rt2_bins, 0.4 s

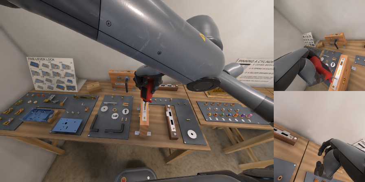R 589 -525 163, 0 0 -100, 92 -39 0, 8, tips 18 29 108, 25 63 109, 6 44 75, -13 40 66. L 400 -70 357, 0 0 -100, -66 -75 0, 35, tips 14 -21 123, 26 -72 125, 6 -73 125, -14 -43 56. Base. Camera 132 -7 613, 70 -5 -71, -7 -100 0

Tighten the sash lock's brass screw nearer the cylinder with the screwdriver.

0 128 128 128 128 128 128 233 128 128 128 128 128 128 128 128 128 128 128 128 127 128 156 128 128 128 202 129 127 128 128 128 128 128 128 128 128 128 128 128 128 128
